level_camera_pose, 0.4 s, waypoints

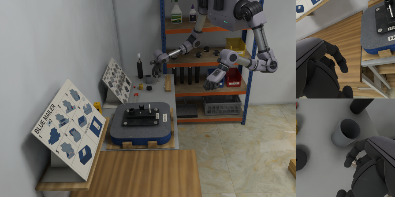R 6 1056 2050, 19 93 -33, -41 38 83, 26, tips 16 18 109, 23 74 110, 5 43 74, -11 40 66, -27 38 60. L 323 805 1355, 0 100 0, 90 0 44, 13, tips 16 -27 108, 23 -66 109, 5 -44 74, -11 -40 66, -27 -38 59. Base. Camera 1143, -4 52 85, 100 7 0
R502764763519593467459538583026t500500500i500500500m500500500r500500500l500500500 L581701589500600500590500544013t500500500i500500500m500500500r500500500l500500500 B500500500

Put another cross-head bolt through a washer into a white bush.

R519771797504600492493508599026i500499500 Lt500499500
